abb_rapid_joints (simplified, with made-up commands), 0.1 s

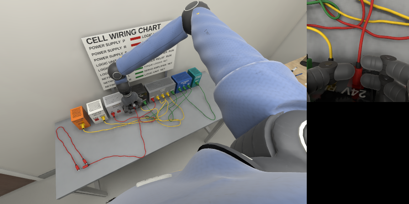R joints 92 26 -121 106 -69 -9 77, 681 -155 50, 2 -15 -99, -2 99 -15, 8, tips 0 -16 158, 15 13 159, -15 15 160. Torso joints 840. Base. Head -26 52. Camera 126 -38 829, 56 -27 -79, -44 -90 0
MoveAbsJ [91.7,26.4,-121.3,105.6,-68.6,-9.5,76.8], v10, fine, tool0;
g_MoveTo 7.7;
Set_thumb [0.0,-16.1,158.2];
Set_index [15.2,13.2,159.5];
Set_middle [-15.2,15.1,159.7];
Set_torso [839.9];
Set_base [0.0,0.0,0.0];
Set_head [-25.8,51.5];

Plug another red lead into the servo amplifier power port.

MoveAbsJ [91.7,26.4,-121.3,105.5,-68.7,-9.4,76.8], v10, fine, tool0;
g_MoveTo 17.5;
Set_thumb [0.0,-20.5,158.4];
Set_index [15.2,19.1,160.0];
Set_middle [-15.2,18.8,160.1];
Set_base [-0.2,0.0,0.0];
Set_head [-25.9,51.5];
